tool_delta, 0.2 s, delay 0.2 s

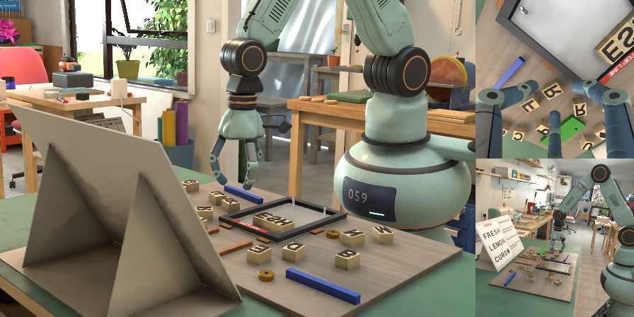R 11 328 1197, -1 100 -1, -59 -1 -81, 53, tips 0 -34 147, 30 17 146, -30 17 147. Base. Camera 412, 0 23 97, 100 -2 0

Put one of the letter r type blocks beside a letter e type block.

R486491505500500539499t500500500i500500500m500500500
